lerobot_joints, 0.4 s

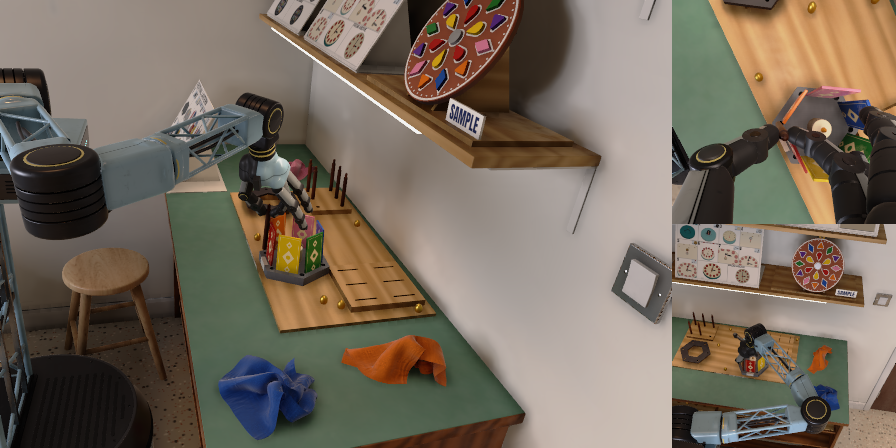R joints 77 90 94 125 96 -74 -107, 605 -82 158, 18 29 -94, 90 -44 4, 7, tips 0 -17 175, 30 94 177, 0 13 178, -30 94 177. Torso joints 565. Base. Camera 356 -1284 748, 30 84 -45, 95 -28 12
{"j1.pos": 76.8, "j2.pos": 89.9, "j3.pos": 94.2, "j4.pos": 125.0, "j5.pos": 95.8, "j6.pos": -73.6, "j7.pos": -106.6, "grip.pos": 4, "thumb_x.pos": 0.0, "thumb_y.pos": -17.1, "thumb_z.pos": 175.3, "index_x.pos": 30.3, "index_y.pos": 94.2, "index_z.pos": 176.9, "middle_x.pos": 0.0, "middle_y.pos": 12.9, "middle_z.pos": 177.7, "ring_x.pos": -30.3, "ring_y.pos": 94.4, "ring_z.pos": 176.7, "t1.pos": 564.6, "forward.pos": 0.0, "left.pos": 0.0, "turn_left.pos": 0.0}

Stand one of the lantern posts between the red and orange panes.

{"j1.pos": 76.6, "j2.pos": 90.2, "j3.pos": 93.6, "j4.pos": 124.4, "j5.pos": 95.4, "j6.pos": -73.3, "j7.pos": -107.1, "grip.pos": 0, "thumb_x.pos": 0.0, "thumb_y.pos": -10.5, "thumb_z.pos": 172.9, "index_x.pos": 30.3, "index_y.pos": 94.1, "index_z.pos": 177.0, "middle_x.pos": 0.0, "middle_y.pos": 2.4, "middle_z.pos": 173.5, "ring_x.pos": -30.3, "ring_y.pos": 94.5, "ring_z.pos": 176.6, "t1.pos": 564.6, "forward.pos": 0.0, "left.pos": 0.0, "turn_left.pos": 0.0}
